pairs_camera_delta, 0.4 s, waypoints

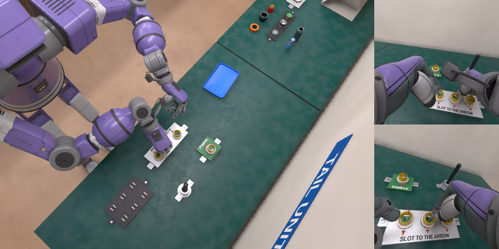R -78 80 1112, 12 28 95, 47 83 -31, 0, tips 15 40 124, 17 52 126, 6 44 72, -10 40 64. L -54 -32 1081, -20 83 51, -96 -26 4, 0, tips 21 -44 81, 17 -48 125, 6 -43 75, -10 -40 66. Base. Camera 1128, 5 -37 -93

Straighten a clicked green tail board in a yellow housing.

R: position x=+1 y=+0 z=+0 rotation rx=-0.2 ry=-1.0 rz=-2.6 thumb thumb_x=+1 thumb_y=+7 thumb_z=-2 index index_x=+1 index_y=-7 index_z=-2 middle middle_x=+0 middle_y=+0 middle_z=-5 ring ring_x=+0 ring_y=+1 ring_z=-4 | L: thumb thumb_x=+0 thumb_y=+0 thumb_z=+0 index index_x=+0 index_y=+0 index_z=+0 middle middle_x=+0 middle_y=+1 middle_z=+0 ring ring_x=+0 ring_y=+0 ring_z=+0 | base forward=+0 left=+0 turn_left=+0.0
